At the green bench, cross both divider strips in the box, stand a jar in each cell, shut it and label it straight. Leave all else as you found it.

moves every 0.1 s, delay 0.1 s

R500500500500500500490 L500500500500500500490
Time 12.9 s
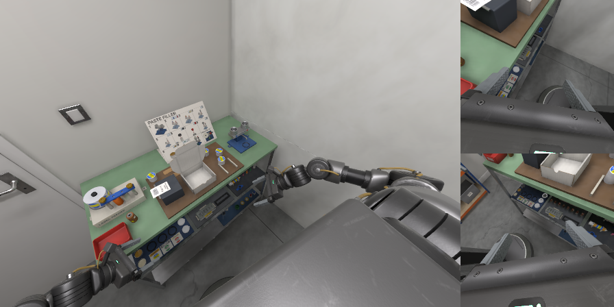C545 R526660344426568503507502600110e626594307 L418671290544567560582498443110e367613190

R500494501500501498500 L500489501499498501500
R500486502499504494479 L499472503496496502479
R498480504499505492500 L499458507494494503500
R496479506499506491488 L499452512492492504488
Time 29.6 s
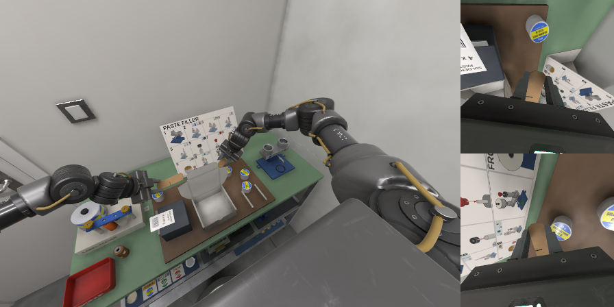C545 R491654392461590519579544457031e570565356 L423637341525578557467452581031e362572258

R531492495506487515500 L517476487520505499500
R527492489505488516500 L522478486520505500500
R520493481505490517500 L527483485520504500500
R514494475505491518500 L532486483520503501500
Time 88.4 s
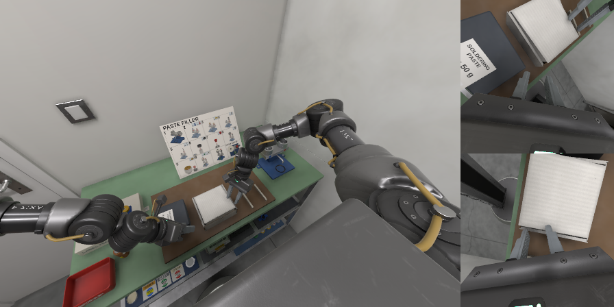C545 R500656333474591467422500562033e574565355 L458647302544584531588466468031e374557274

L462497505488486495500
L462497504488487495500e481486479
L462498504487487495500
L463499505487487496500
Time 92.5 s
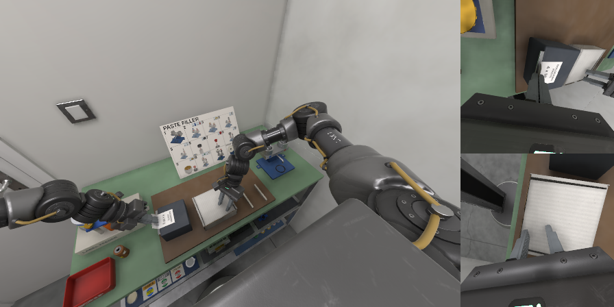C545 R491657327474591467422500562033e565567357 L425650309547587512580452536000e362552261

R521473512500506500500 L512480504495500513500
R531477518500509500507 L514478506494500515500
R538482523500509500500 L513480506493500514500
R539486524499509500507 L511483504494500512500
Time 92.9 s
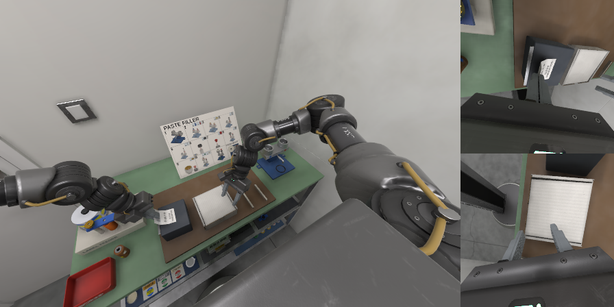C545 R500647332471591470428500569053e580560355 L430642311532595506587469539000e372541272

R537488523499508500500 L509485504494500512500e532475524
R533490519500507500500 L507486503495501511500e533477522
R527492516501506500500 L506486502495501511500
R519495511 L505486502495500510500
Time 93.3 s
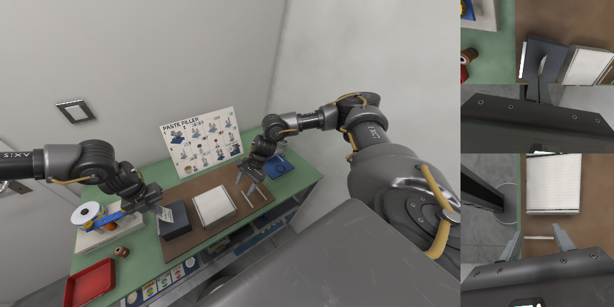C545 R515643341467591473436500577060e595557349 L433636313516599498591486540000e385532280

L506486503495500510500
R501500501 L504490502496488509500
L501495501497466506500
L500499499498450504500
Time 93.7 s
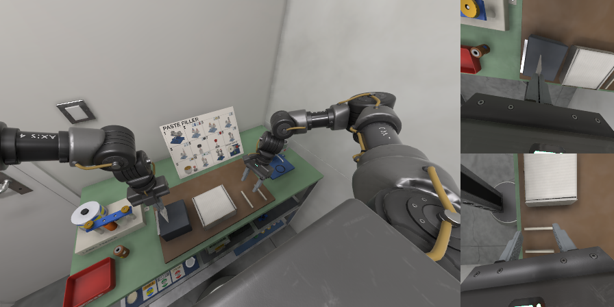C545 R518642343467591474438499578060e597556348 L435631314503600493586501551000e393529284

L499500499498444504500e496509500
L500500500498443504500
L501500500498443504500
L510500505501453503500
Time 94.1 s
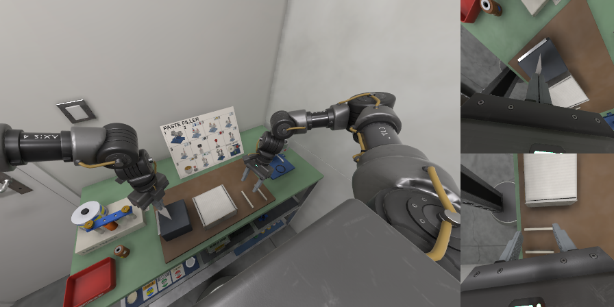C545 R518642343467591474437499578060e598556348 L435631314503600493533506594000e392532284

L527500514507471503500
R500500500 L542501521512484503500e532502517
L551501525515489503500e543501520
L554502526516489503500e548504520
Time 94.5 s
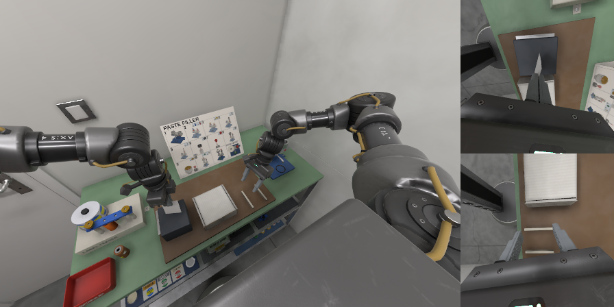C545 R518642343467591474437500578060e598556348 L448631320501600505483495599000e403535290

L553504526516489503500e554507519
L547507524516488503500
L542510522517488503500
L534514518517489503500
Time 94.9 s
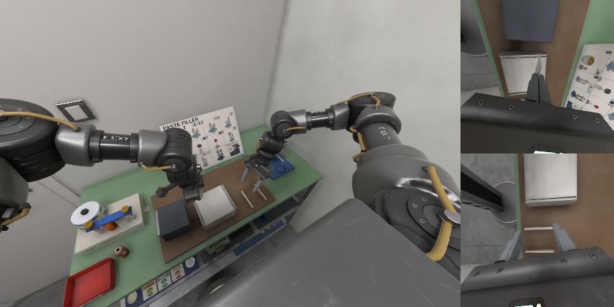C545 R518642343467591474437499578060e597556348 L468634330494596527468473591000e424539297

L525518514517489503500
L515516509513491503500
L505509504
hold
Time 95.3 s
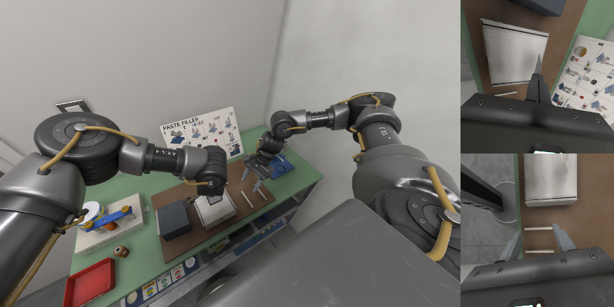C545 R518642343467591474437499578060e597556348 L477639335486589543458455579000e437545298

L497500500501500500500
hold
L500500500500500500500
hold
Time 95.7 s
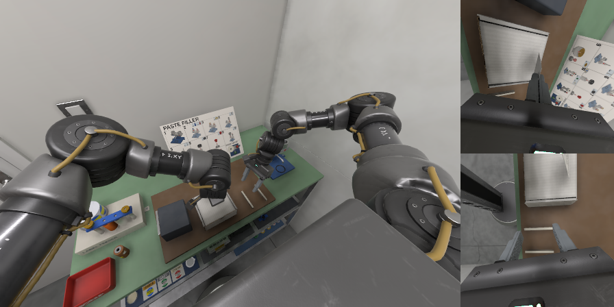C545 R518642343467591474437499578060e597556348 L478640336485588545458453577000e439546298

hold
L501505497e498512501
L501511495e497519501
Re499497501 L502516493e499521500
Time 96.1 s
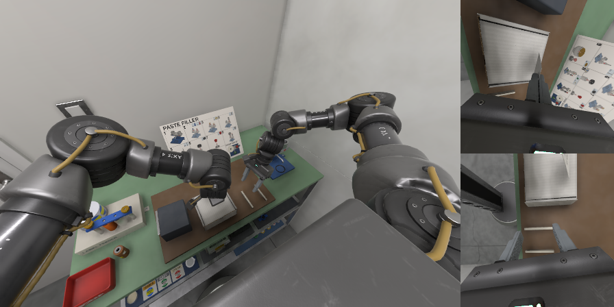C545 R518642343467591474437499578060e597556348 L478641335485588545458453578000e437549298

L503516493e500520500
L505518491498500499500
L506519490496500498500
L506519490492500495500
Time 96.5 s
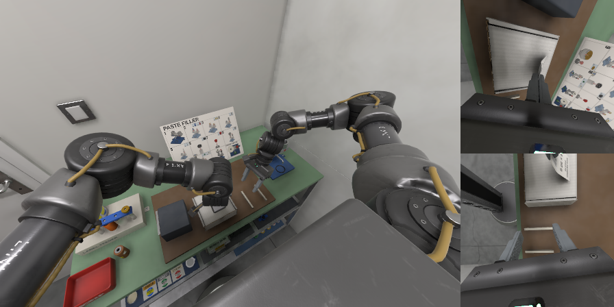C545 R518642343467591474438499578060e597556348 L479649332485589543457455578000e438558298

L505519490488500493500
L503518493485500492500
L501516496484500491524
L501510498489500494500
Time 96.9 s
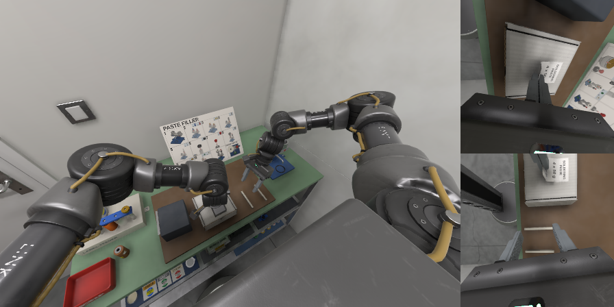C545 R518642343467591474438499578060e597556348 L481656329493595530454470584000e434562298

hold
hold
L500500499500500499500
L503499494496500497500
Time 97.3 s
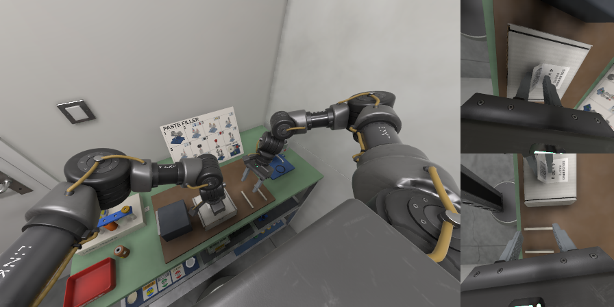C545 R518642343467591474438499578060e597556348 L482658328498598520453481586024e431564297

L505498490492499496500
L507497486490499495500
L508496485492500495500
L506494488495501497500
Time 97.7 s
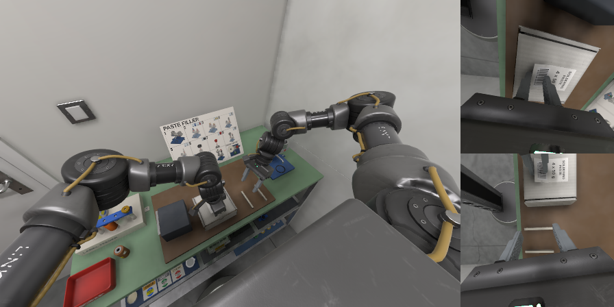C545 R518642343467591474438499578060e597556348 L484658324504599510452493587024e429565297

L504493492
L502494497
hold
hold
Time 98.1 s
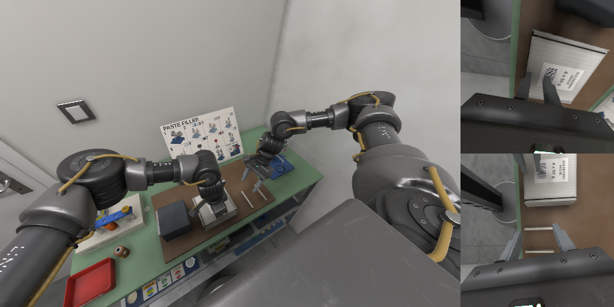C545 R518642343467591474438499578060e597556348 L485655321505600507452497588024e429564297

hold
L498505503499500502484
L496509506498500504500
L496510506498500503500
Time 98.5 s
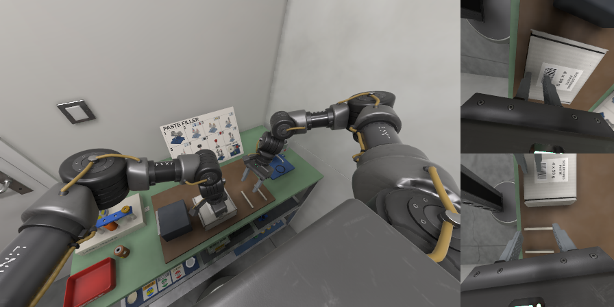C545 R518642343467591474437499578060e597556348 L485657322504600506452497588024e430564297

L497509505
L498509503
L498509502
hold
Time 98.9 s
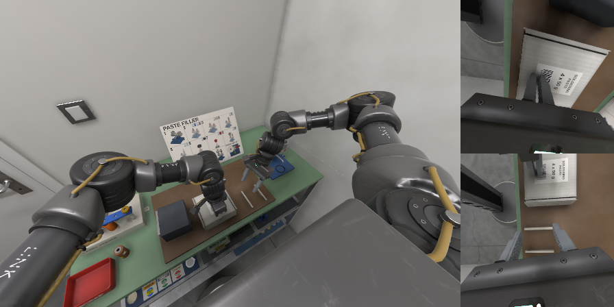C545 R518642343467591474437499578060e597556348 L484661324502600504452497588006e433567297

L499503501
L498499502
L497496505
L492495514
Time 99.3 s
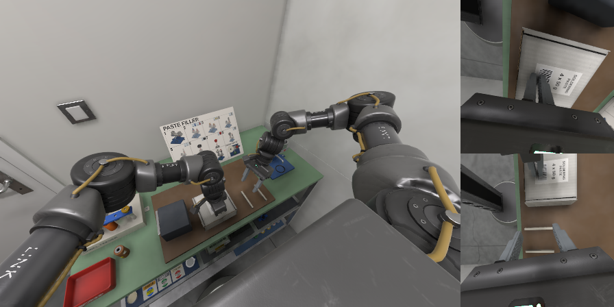C545 R518642343467591474438499578060e597556348 L483660325502600504452497588006e433567297

L488498521
L490503517
L496506507
L499505502
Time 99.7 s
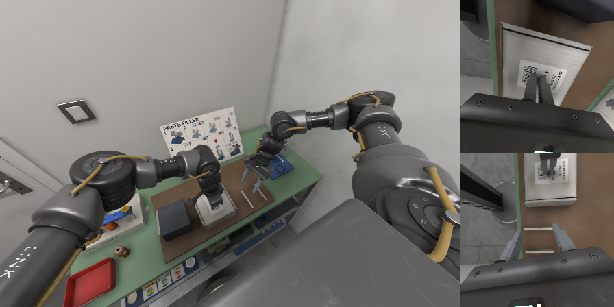C545 R518642343467591474437499578060e597556348 L480660331502600504453497588006e433566297

hold
L499500502
L497496505
L492495514e503492503
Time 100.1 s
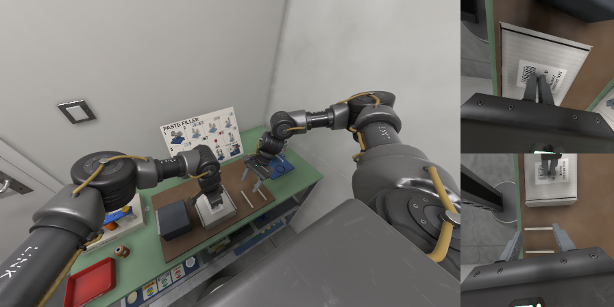C545 R518642343467591474438499578060e597556348 L479660332502600504453497588006e433566297

L488497521
L491503517
L496506508
L499506501
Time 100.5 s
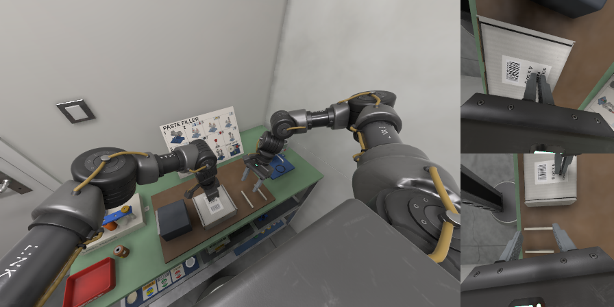C545 R518642343467591474437499578060e597555348 L476660338502600504452497588006e435564298

L499503500
L499500500
L499494500501500500516
L498481498505500500500
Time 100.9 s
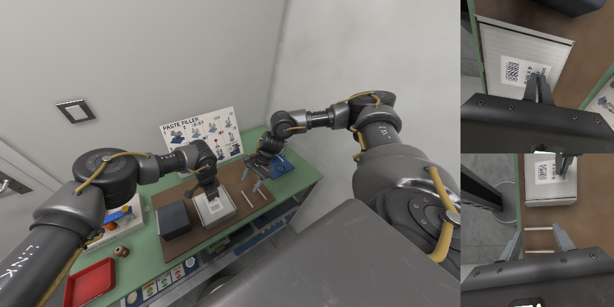C545 R518642343467591474438499578060e597555348 L476659338502600505452497588006e435564298

L496468493510500499533
L491461483514500497500
L486462474515500496536
Re500499500 L483468466514500497500e454478490
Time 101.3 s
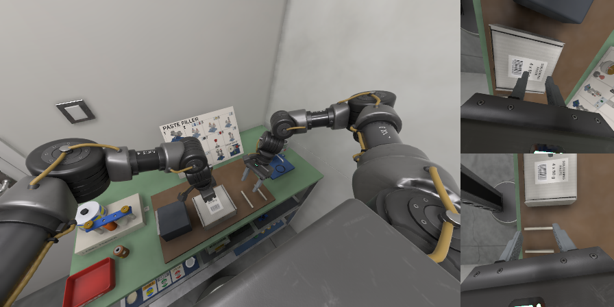C545 R518642343467591474437499578060e597555348 L473646334504598520452485586042e422557297

L482475463512500498511
L484482466509500498500
L487489472506500498500
L492495484
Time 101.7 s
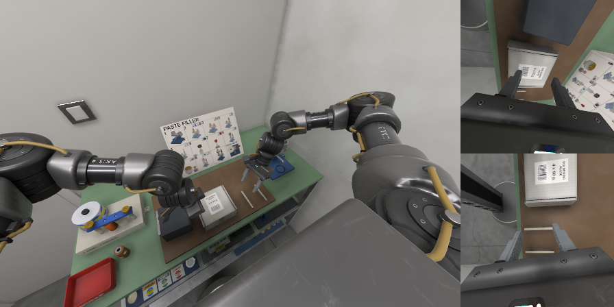C545 R518643343467591474438499578060e597556348 L467637320508593536451472583060e406551293

hold
hold
L500500500
hold
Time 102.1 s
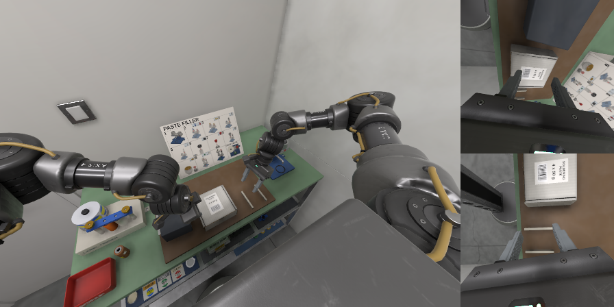C545 R518643343467591474438499578060e597556348 L465637317508593537451472583060e403550292

hold
hold
hold
hold
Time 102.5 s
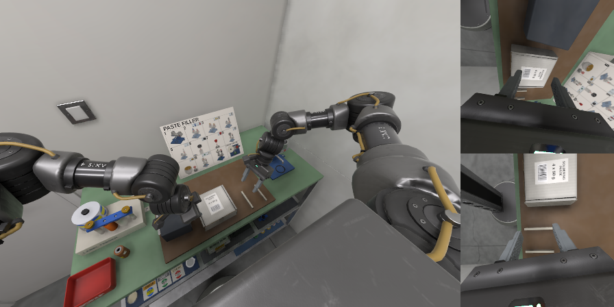C545 R518643343467591474437499578060e597556348 L465636317508593536451472583060e403550292

hold
hold
hold
hold
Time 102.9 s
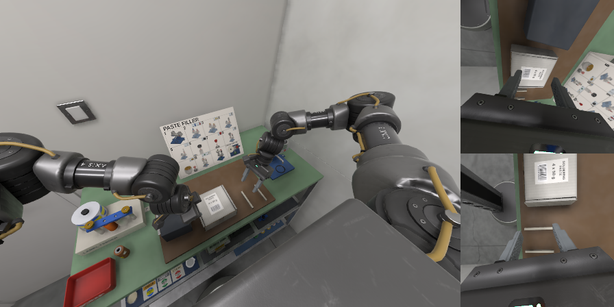C545 R518643343467591474437499578060e597556348 L465636317508593536451472583060e403550292

hold
hold
hold
hold
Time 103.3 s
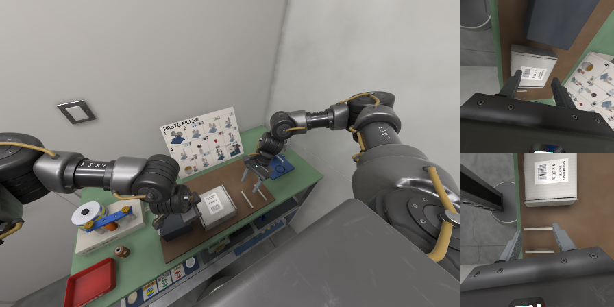C545 R518643343467591474438499578060e597556348 L465636317508593536451472583060e403550292

done
